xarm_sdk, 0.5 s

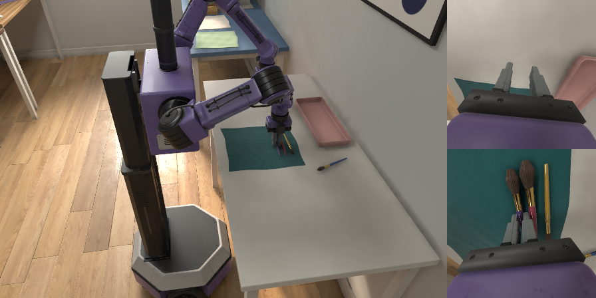R 456 3 16, 0 0 -100, 100 -3 0, 11. L 462 272 97, 0 0 -100, 100 -2 0, 38. Base. Camera 105 -1050 893, 9 76 -64, 99 -13 -1
right.set_servo_cartesian([455.6, 3.1, 15.6, -179.9, 0.0, 88.4])
right.set_gripper_position(97)
left.set_servo_cartesian([461.6, 272.5, 96.9, 179.8, 0.0, 89.0])
left.set_gripper_position(340)
base.move(0.0, 0.0, 0.0)

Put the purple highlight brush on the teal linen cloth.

right.set_servo_cartesian([455.3, 2.6, 14.6, -180.0, -0.1, 88.4])
right.set_gripper_position(232)
left.set_servo_cartesian([461.3, 272.4, 97.1, 179.8, -0.1, 89.0])
base.move(0.2, 0.0, 0.0)
